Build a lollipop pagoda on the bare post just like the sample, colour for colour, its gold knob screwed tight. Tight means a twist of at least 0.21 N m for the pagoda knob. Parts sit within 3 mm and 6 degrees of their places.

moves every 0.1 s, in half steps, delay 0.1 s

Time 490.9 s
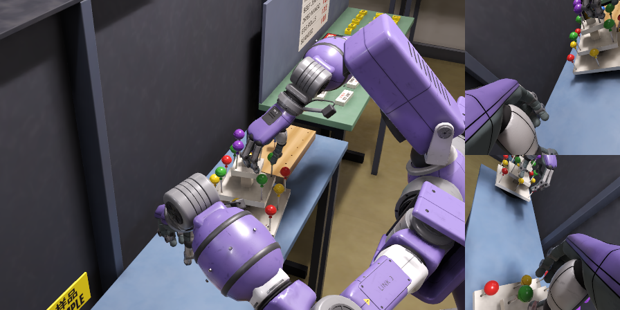C533 R516688525497599510415503447034t515523624i524571625m506572625r490540565e581651590 L478691457500600500539500408042t515482624i524425626m506425626r490459566e536671390

R390502507488466490500t500499500i500499500m500499500r500500502
R398506532488466490500i500501500
R424516566488466488500i500501500r500500501e452542457
R452528589488466488500e469536471
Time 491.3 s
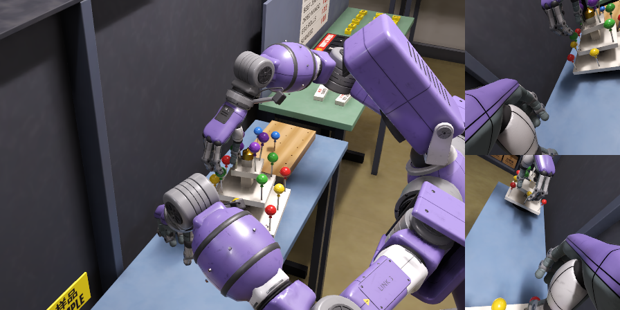C533 R494688527505600502431505428033t515523624i524571625m506571625r490540566e568660579 L478691457500600500539500408042t515482624i524425626m506425626r490459566e536671390

R479546601488466490500e481538485
R495562590490470491500
R503576564492476491500
R502574536495482493500
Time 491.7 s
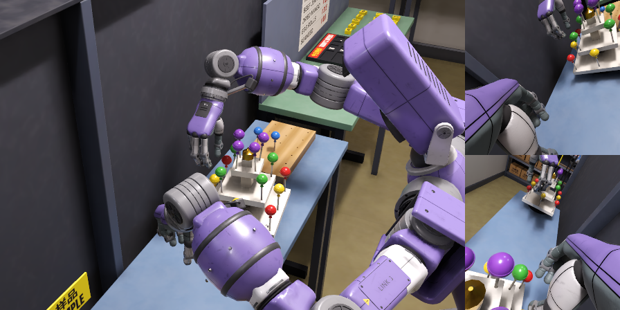C533 R491699546513599495449503414033t515523624i524571625m506571625r490540566e564669576 L478690458500600500539500408042t515482624i524425626m506425626r490459566e536671390

R502548514499490496500
R501518504
hold
hold
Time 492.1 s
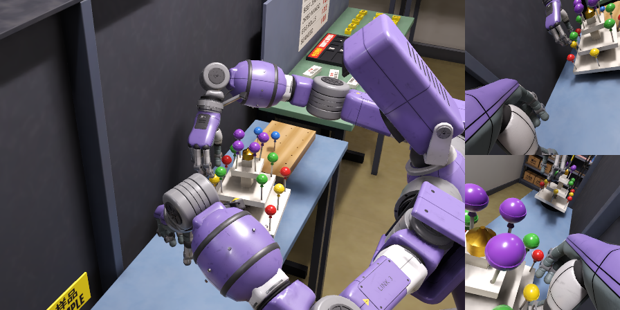C533 R491707548516599495455503411033t515523624i524571625m506571625r490540566e563672575 L478691457500600500539500408042t515482624i524425626m506425626r490459566e536671390

R502512498
R504524497
R506530499
R504526501
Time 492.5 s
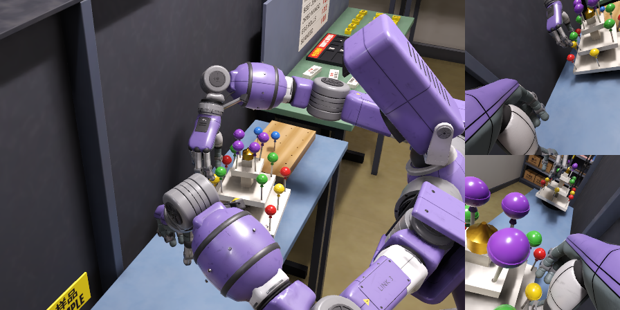C533 R492710548516599495455503411033t515523624i524571625m506571625r490540566e564674577 L478691457500600500539500408042t515482624i524425626m506425626r490459566e536671390

R503516504
R501506508
R499500508
R501500506
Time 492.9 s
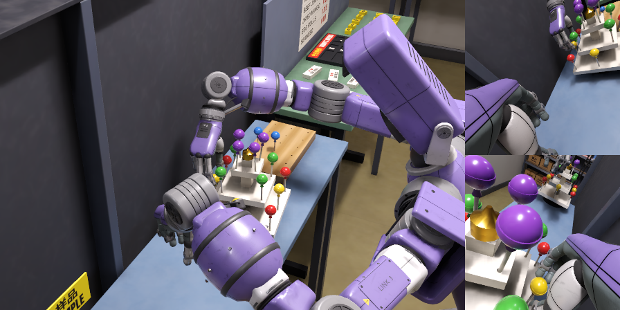C533 R492713549516599495455503411033t515523624i524571625m506571625r490540566e565676578 L478691457500600500539500408042t515482624i524425626m506425626r490459566e536671390

hold
hold
hold
R500500502
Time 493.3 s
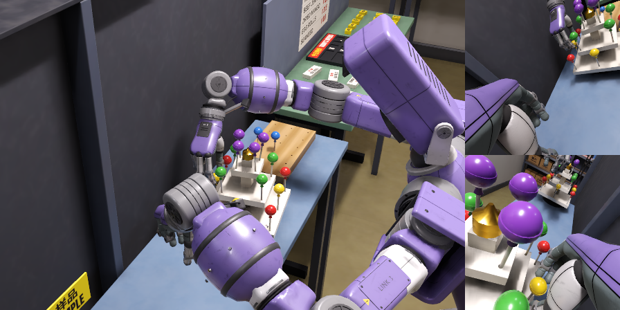C533 R492713550516599495455503411033t515523624i524571625m506571625r490540566e565676578 L478691457500600500539500408042t515482624i524425626m506425626r490459566e536671390

R503500504
hold
R502500502
hold
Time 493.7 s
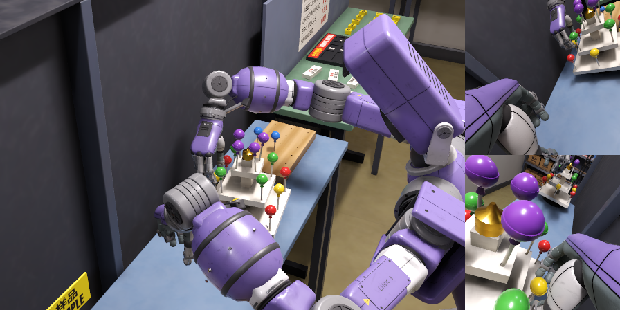C533 R493713550516599495455503411033t515523624i524571625m506571625r490540566e565676579 L478691457500600500539500408042t515482624i524425626m506425626r490459566e536671390

hold
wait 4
R499498496
R497494494
R495474497
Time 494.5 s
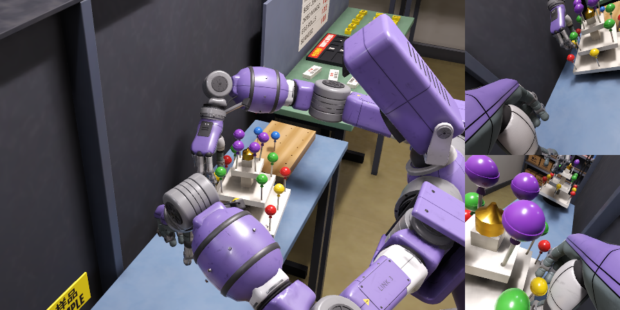C533 R493713550516599495455503411033t515523624i524571625m506571625r490540566e565676578 L478691457500600500539500408042t515482624i524425626m506425626r490459566e536671390

R494454501500498500500
R498438498502496500500
R505436493504492499500
R515430481506486501500e497450484
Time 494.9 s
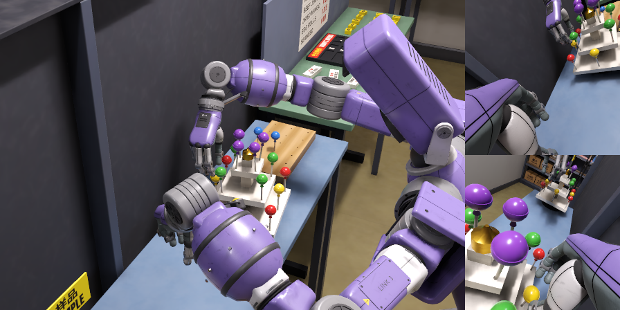C533 R492703549517599496456504410033t515523624i524571625m506571625r490540566e563669574 L478691457500600500539500408042t515482624i524425626m506425626r490459566e536671390

R523428468508482501500
R518444448510482500500
R507466432510484500500
R500494439508488501500
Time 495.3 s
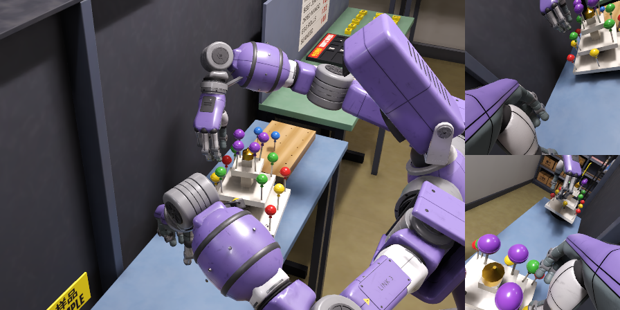C533 R496691541516599504467509406033t515523624i524571625m506571625r490540566e562661569 L478690458500600500539500408042t515482624i524425626m506425626r490459566e536671390

R500510455504492499500
R500512478502496500500
hold
R500502500
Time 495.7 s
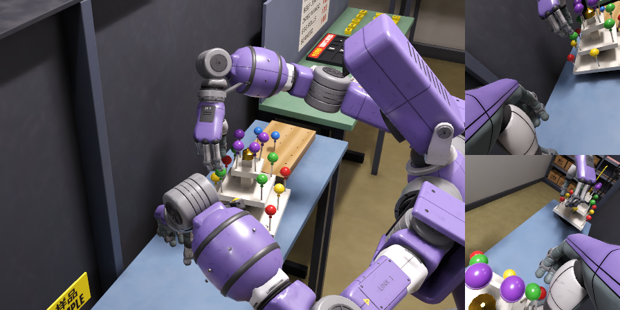C533 R495691534515598508472512405033t515523624i524571625m506571625r490540566e560661566 L478691458500600500539500408042t515482624i524425626m506425626r490459566e536671390

hold
R500502500
R502510500
R502518502
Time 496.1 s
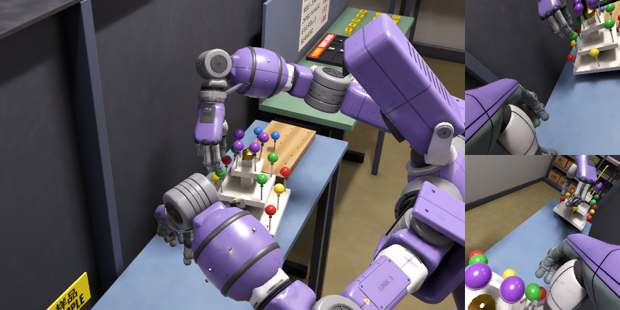C533 R495692534515598508472512405033t515523624i524571625m506571625r490540566e560662567 L478691457500600500539500408042t515482624i524425626m506425626r490459566e536671390

R503522504
R503520504
R503512506
R501504508
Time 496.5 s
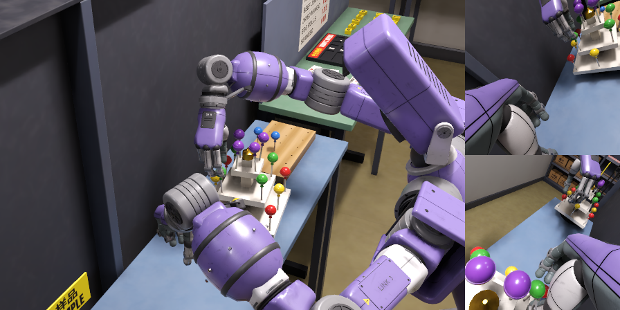C533 R496696534515598508472512405033t515523624i524571625m506571625r490540566e561664569 L478691457500600500539500408042t515482624i524425626m506425626r490459566e536671390

hold
R500500502
hold
hold
R501500504
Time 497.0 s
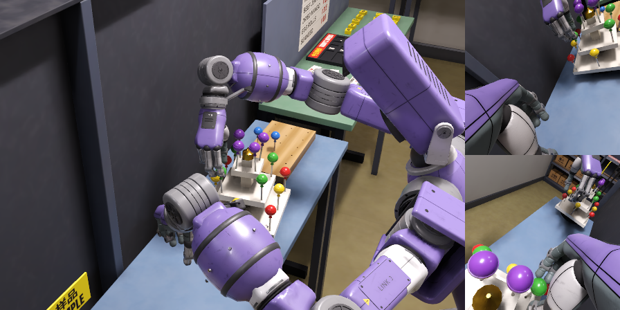C533 R496696535515598508472512405033t515523624i524571625m506571625r490540566e561665570 L478691457500600500539500408042t515482624i524425626m506425626r490459566e536671390

hold
R503500506
hold
hold
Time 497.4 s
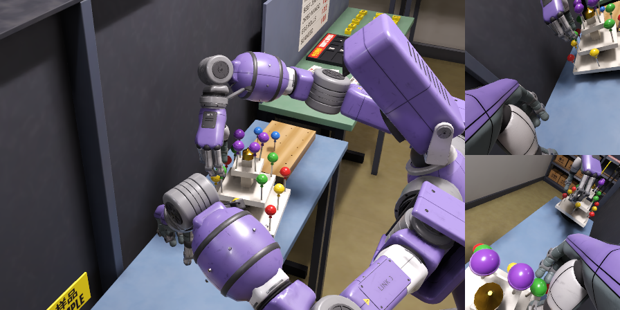C533 R497696536515598508472512405033t515523624i524571625m506571625r490540566e562665571 L478691457500600500539500408042t515482624i524425626m506425626r490459566e536671390

hold
hold
hold
R499498496
